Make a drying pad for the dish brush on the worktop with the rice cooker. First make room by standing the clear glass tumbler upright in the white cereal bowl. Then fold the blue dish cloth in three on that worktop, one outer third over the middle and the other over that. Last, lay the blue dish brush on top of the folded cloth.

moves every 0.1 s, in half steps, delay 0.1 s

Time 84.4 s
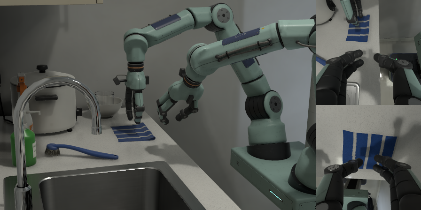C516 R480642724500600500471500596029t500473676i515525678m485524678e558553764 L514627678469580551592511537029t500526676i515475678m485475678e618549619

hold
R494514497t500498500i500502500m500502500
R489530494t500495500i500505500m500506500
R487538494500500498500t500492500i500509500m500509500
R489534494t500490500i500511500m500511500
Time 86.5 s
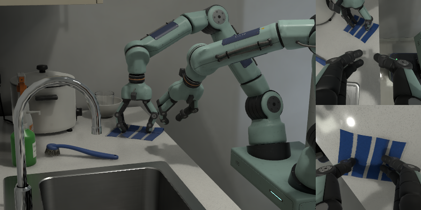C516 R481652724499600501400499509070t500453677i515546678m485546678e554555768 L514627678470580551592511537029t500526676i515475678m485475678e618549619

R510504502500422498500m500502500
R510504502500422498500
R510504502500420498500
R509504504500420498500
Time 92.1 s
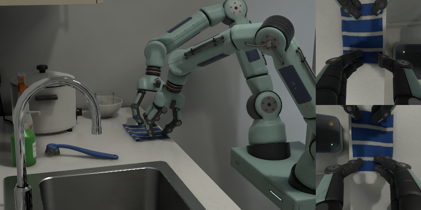C516 R491651742488594468405480477027t500475676i515524678m485524678e576549790 L502651710472594520592520534028t500525676i515475678m485475678e589554648

R519504508 L515504505
R523502508 L519504506t500503501
R523502506t500495502 L519502506t500504502
R517502505t500494502 L515502505t500505502
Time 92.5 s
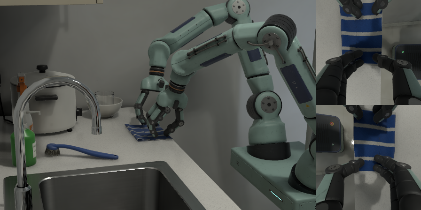C516 R495651743488594468405480477025t500477675i515524678m485524678e579548791 L505651711472594520592520535025t500523675i515475678m485475678e590553648

R512496502t500494502 L510496502t500506502
R508490501t500494502 L506490501
R512488500t500495501 L509486504t500505501
R520488504t500501500 L519488508t500500499
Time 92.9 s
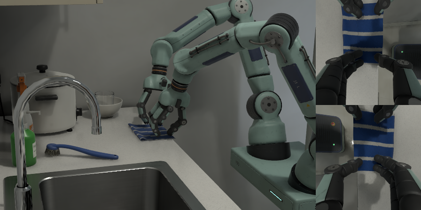C516 R497650744488594468405480477030t500472677i515524678m485524678e582548791 L507650711472594520592520535031t500528677i515475678m485475678e592552648

R531494508500500502500 L532496512500500502500t500498499
R537502509499502506500t500503499 L536504515497498506500
R537510507496504513500 L532510512496496513500t500498500
R530516505494506521500 L526516511492494521500
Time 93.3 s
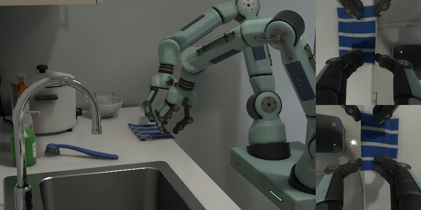C516 R503649745485593467405477478029t500473677i515524678m485525678e588546793 L513650714469593519591523535029t500527676i515475678m485475678e596550648

R518520501491508525500 L517520509491492527500
R510520500491508529500 L509520506491492529500
R502520498491508529500 L504518503493492529500
R501516496493508527500 L500516502493492527500
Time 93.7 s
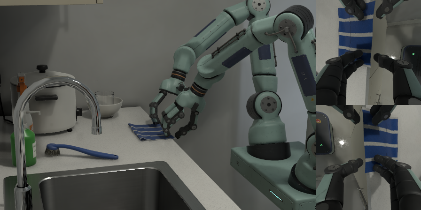C516 R506654746466586463410458485028t500474676i515524678m485525678e600546795 L516653715451587511583542538028t500526677i515475678m485475678e605546656

R500512498494508523500 L498514502491492525500e533496563
R500508498494506523500 L498510502492492523500m500501500e531498563
R500508500495504517500 L500508502495494517500e527500554
hold
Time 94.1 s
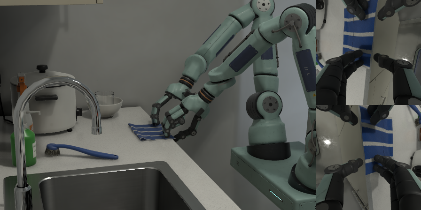C516 R506655745449577461419442492028t500474676i515524678m485525678e605546798 L515655715437577504572557539028t500526677i515475678m485475678e612545669

R498502500500502502500
Rm500499500
L498502498
Rt500501500i500499500 Lt500499500i500501500
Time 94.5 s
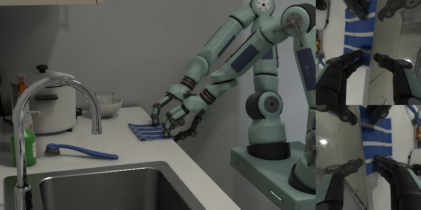C516 R506656745447576461420441493029t500474676i515524678m485526678e605547799 L515656715435576503571559539028t500526677i515475678m485475678e614545673

R498498500t500504500i500496500m500500501 L496500497t500495500i500505500
R494496499t500505500m500501500 L495498495
R492494499501498496500i500496500m500501500e496496487 L493496495500500498500t500495500i500505500
R494494499501496492500t500505500i500496500m500500499e493492481 L493494495503502492500t500495500i500505500
R494494499503496484500t500504500i500496500 L495492495505504485500t500495500i500505500
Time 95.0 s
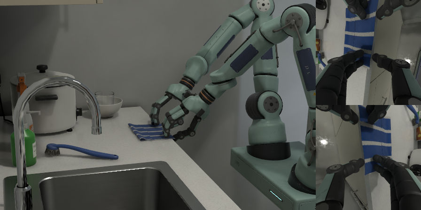C516 R505655745448576461419441492023t500478676i515521678m485526678e605546798 L514655715435576503571559539021t500521677i515480678m485476678e613545672

R494492499506494479500t500504500i500496500 L495490495506506479500t500495500i500505500
R494492501509492475500t500504500i500496500 L492490497509508475500t500495500i500505500
R494490501509492473500t500504500i500496500m500501500 L492490497509508473500t500495500i500505500
R492490501509492473500t500504500i500496500 L492490497509508473500t500495500i500505500
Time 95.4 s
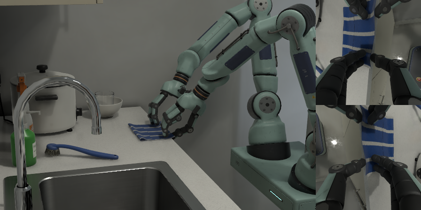C516 R504654745461584463412453487015t500483676i515516678m485526678e601545794 L514654714447584508580547539012t500515677i515485678m485476678e607545661

R490490500509492471500t500504500i500496500 L492492497509510471500t500495500i500505500
R488490498510490467500t500504500i500496500 L491492494510512465500t500495500i500505500
R486492498511490463500t500504500i500496500 L487492494511512463500t500495500i500505500
R485492495511490461500t500504500i500496500 L485492493511512461500t500495500i500505500
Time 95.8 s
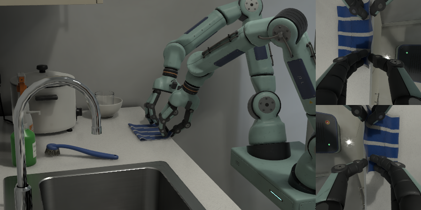C516 R503652745482593467406474478009t500488676i515512678m485526678e590546793 L513652713466593517590526535004t500509677i515491678m485476678e597549650

R485492495510490465500t500504500i500496500 L485492495511510463500i500506500
R485490495507490471500t500504500i500496500 L485490495510510469500t500496498i500505498m500504499
R485490495506492477500t500505500i500495500 L485490495508508477500t500491496i500508496m500508498
R484492497505496485500i500495500 L485492493504504487500t500488494i500510495m500510497
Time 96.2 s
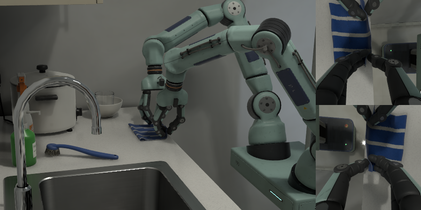C516 R500650745508596474404500471003t500492677i515508678m485526678e572550791 L510650712492596526596500529001t500507678i515492680m485476678e585557645

R480492496504498491500t500503499i500497499m500499500 L481492491504502491500
R478486496502498490500t500507497i500494497m500495499e465512481 L477486490502502490500m500504499
R473480491502496488500t500510495i500491496m500492499 L471480491502504488500
R468478488504494487500t500511495i500490496m500492499 L467480490504504487500
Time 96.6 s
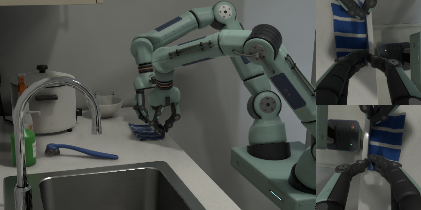C516 R496648744518596477406510469001t500494677i515508679m485525678e564554788 L506647711502596529596490527000t500505676i515491679m485486676e579561645

R463484489505496485500m500495499 L465484490505504485500
R462492487505496483500i500489496m500497499 L462492487505506483500
R459500489505494483500 L459500489505506483500
R459506489505494483500t500510496 L459506489505504483500
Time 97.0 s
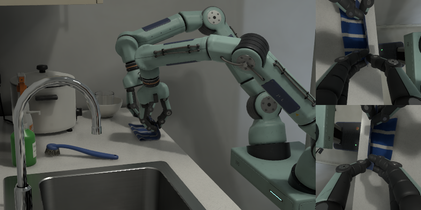C516 R489644741529594480408521466000t500496676i515508679m485518676e551559782 L499644709513594532595479523000t500505676i515491679m485486676e569569647

R463510489505496485500 L463510489503504484500
R467514490504496491500m500499500 L467514490502504490500
R473514491503498494500i500488495 L473516491501502494500
R481512494 L479514492
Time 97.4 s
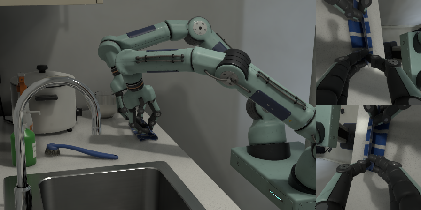C516 R481646739540591485413532463000t500496677i515508679m485517676e538569775 L492646706524591534593468519000t500505676i515491679m485486676e558581652

R487510496m500499500 L487510496
L494504499
hold
hold
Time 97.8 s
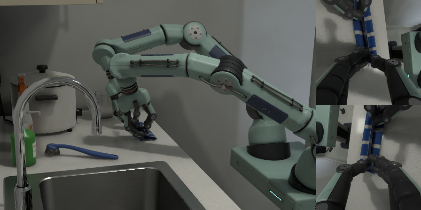C516 R478648738541590486413533463000t500496677i515508679m485516676e534572773 L489648705525590535592467519000t500505676i515491679m485486676e555586653

hold
R498500500 L498500498
R494500499t500503497i500493496m500502500 L494500497t500497498i500506497m500498501
R490500498t500489499i500506498m500505501 L491500496t500510500i500494498m500494502
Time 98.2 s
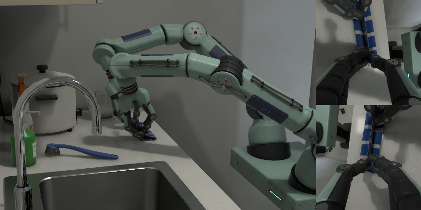C516 R478648738540590485413533464000t500496677i515508679m485516676e534572773 L488648705525590535593467519000t500505676i515491679m485486676e555586653

R490498498t500479500i500515499m500508502 L488500498t500520500i500486498m500490502
R489498496t500478501i500517500m500507502 L488498498t500521501i500484500
R487496496t500485501 L489494496i500487501m500494501
R489490496t500494500 L491488496t500506500i500494500
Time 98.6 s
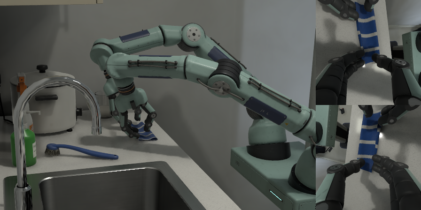C516 R476647737540590486413533464023t500477676i515522678m485523678e533574772 L486647705525590535593467519023t500523676i515479678m485477678e554589655

R492478497500500502500t500499500i500502500 L494482499t500501500i500498500
R502454500497502508500 L504472501500494502500
R513434508492504513500 L514464502499486506500
R537436521491506517500 L520456502499480508500
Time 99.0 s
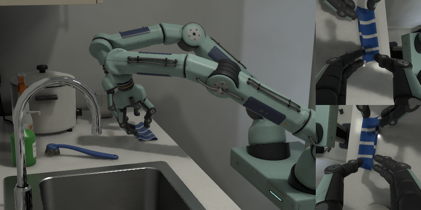C516 R475641737537591484412530464028t500474677i515525678m485524678e533573771 L485643704523591535592468522028t500526676i515475678m485476678e553589656

R557454531491506517500 L520454502499476508500
R567466536491506515500 L513456496499474508500
R572470539491506515500 L501462486498474510500
R576472542491506515500 L490468476498472510500
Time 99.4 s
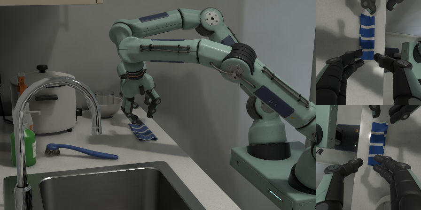C516 R486631744525594476407516466028t500474677i515525678m485524678e551559782 L488634704512592537589474538028t500526677i515475678m485476678e563576650

R577474544491506517500 L476478465498470510500
R579472545489508516500 L463488457498470512500
R581472545489508516500 L452496449498470512500
R583472546491506515500 L449498444498470512500
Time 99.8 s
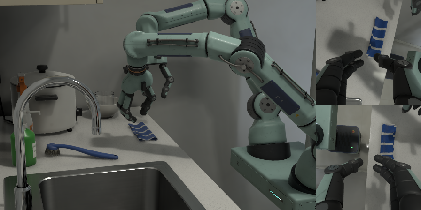C516 R502626753512594468404502471028t500474677i515525678m485524678e577549791 L482630696497593536580481557028t500526677i515475678m485476678e569570646

R583472546491506515500 L445500443498468512500
R574474542491506515500 L442500441496466511500
R561480533494504511500 L440500438496464511500
R535488519497502506500 L438500436498464514500
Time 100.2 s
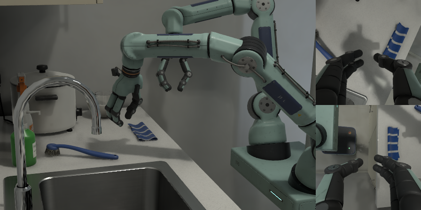C516 R518620762499592461404488475028t500474677i515525678m485524678e604545795 L470630684481593531566488575028t500526677i515475678m485476678e569569643

R513496506 L436502436498464514500
L436500436496464513500
L438500438496464513500
L441498443496466513500
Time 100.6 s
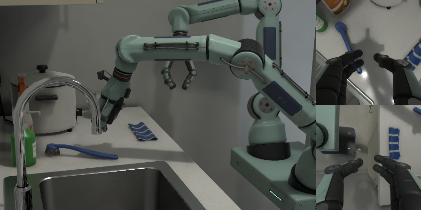C516 R521619764497592460404487476028t500474677i515525678m485524678e612545795 L456630669466591522544495589028t500526677i515475678m485476678e568571642

L447500446498468514500
L457500458498476510500
L471500470497482508500
L484498485
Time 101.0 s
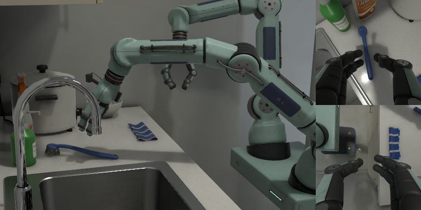C516 R521619764498592461404487476028t500474677i515525678m485524678e611545795 L446630659456589513525499597028t500526677i515475678m485476678e565574643

hold
hold
hold
hold
L491516504502496502500t500504500i500497500m500496500
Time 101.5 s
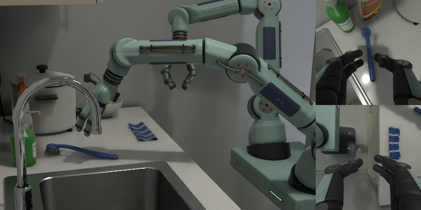C516 R521619764498592461404487476028t500474677i515525678m485524678e611545795 L445630658454588511523500597028t500526677i515475678m485476678e565574644

L482534509503492507500t500506500i500494500m500494500
L478546510503492509500e497504495
L478546510501492508500e494506497
L481542507501494506500i500499500e492510501
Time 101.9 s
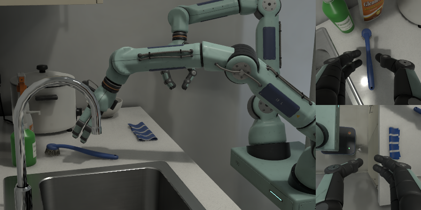C516 R521619764498592461404487476028t500474677i515525678m485524678e611545795 L441637659450586509518500598039t500531677i515470678m485470678e564575644

L484534507501496504500
R500500500 L489530504
L489530502
L490530500
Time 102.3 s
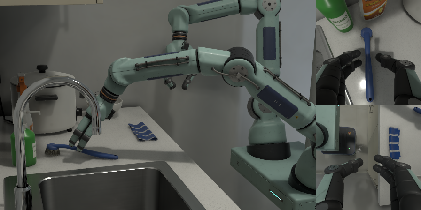C516 R521619764498592461404487476028t500474677i515525678m485524678e611545795 L438645660448585508515500599040t500532677i515469678m485470678e562577644

L490526500
L496514501
hold
L500500500
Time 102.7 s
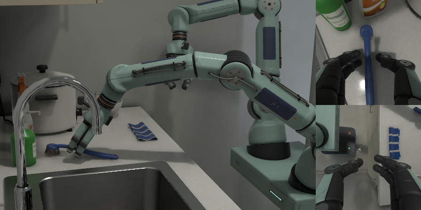C516 R521619764498592461404487476028t500474677i515525678m485524678e611545795 L436649660448585508516500599040t500532677i515469678m485470678e560580645

hold
hold
Lt500497500i500504500m500504500
Lt500495500i500505500m500505500
Li500505500m500505500
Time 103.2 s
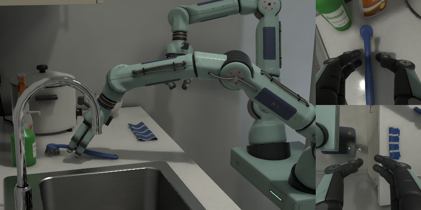C516 R521619764498592461404487476028t500474677i515525678m485524678e611545795 L436649660448585508516500599037t500531677i515471678m485471678e560580645

Lt500495500i500505500m500505500
Lt500495500i500505500m500505500
Lt500495500i500505500m500505500
Lt500495500i500505500m500505500
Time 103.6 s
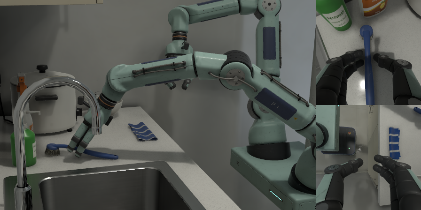C516 R521619764498592461404487476028t500474677i515525678m485524678e611545795 L436649660448585508516500599025t500524676i515477678m485477678e560580645

Lt500495500i500505500m500505500
Lt500495500i500505500m500505500
Lt500495500i500505500m500505500
Lt500501500i500505500m500501500
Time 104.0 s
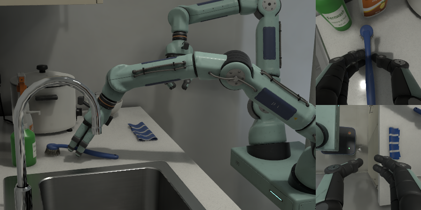C516 R521619764498592461404487476028t500474677i515525678m485524678e611545795 L436649660448585508516500599015t500519677i515482678m485482678e560580645

Lt500496498i500503498m500504498
Lt500488495i500508496m500509496
Lt500480492i500512495m500514495
L502488502500504500500t500480492i500513495m500514495
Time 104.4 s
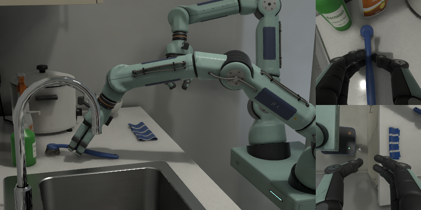C516 R521619764498592461404487476028t500474677i515525678m485524678e611545795 L436649660448585508516500599012t500518676i515484678m485484678e560580645

L505470505500510500500i500514495
L512454512500518500500m500515494
L520446522500526500500t500483492i500515494
L532448534500530500500
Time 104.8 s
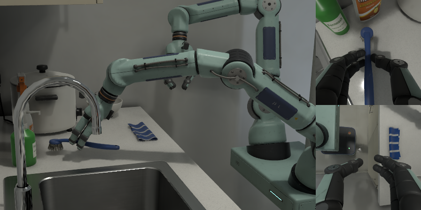C516 R521619764498592461404487476028t500474677i515525678m485524678e611545795 L438643663449585513525500597010t500516676i515483678m485484678e561579643

L544460549500534500500
L554478563500536500500
L559492570500536500500
L562500574500536500500
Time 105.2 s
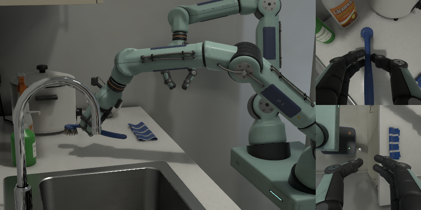C516 R521619764498592461404487476028t500474677i515525678m485524678e611545795 L447635674453585525548501588010t500516676i515483678m485484678e566573640

L563502577502536498500
L563502577502536498500
L564502575500536498500
L565502577500536498500
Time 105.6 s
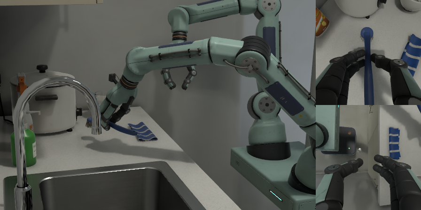C516 R521619764498592461404487476028t500474677i515525678m485524678e611545795 L461636691461585537569500572010t500516676i515483678m485484678e571568638

L563500577500536500500
L564502575500536500500
L563504577500536498500
L560506574500534498500e494506501
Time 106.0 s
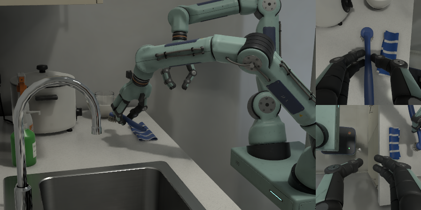C516 R521619764498592461404487476028t500474677i515525678m485524678e611545795 L475636707472585545586501552010t500516676i515483678m485484678e574566639

L555512567500530498500e491508503
L543514553502526500500
L533512541502520500500
L520508524500512498500
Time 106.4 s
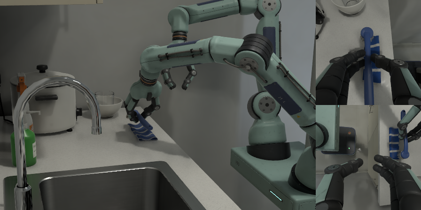C516 R521619764498592461404487476028t500474677i515525678m485524678e611545795 L485639721482585550594500533010t500516676i515483678m485484678e573567640

L508504510500506498500
L502500502
hold
hold
L500516498
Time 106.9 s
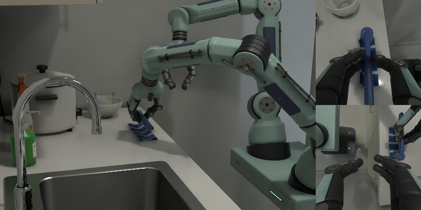C516 R521619764498592461404487476028t500474677i515525678m485524678e611545795 L487640723485585551596500529010t500516676i515483678m485484678e572568640

L502532498
L502532498
L500524498
L500518498
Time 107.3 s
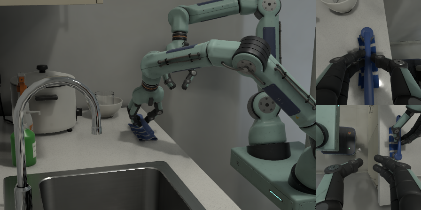C516 R521619764498592461404487476028t500474677i515525678m485524678e611545795 L487644723485585551596499529010t500516676i515483678m485484678e571569640

L500516498
L500508500
hold
L500500500
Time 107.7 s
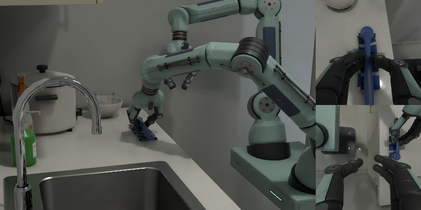C516 R521619764498592461404487476028t500474677i515525678m485524678e611545795 L487648723485585551596500529010t500516676i515484678m485484678e570569639

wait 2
Lt500492497i500508497m500507497
Lt500499500i500501500m500501500
Lt500501500i500499500m500499500
hold
Lt500500499i500499500m500499500
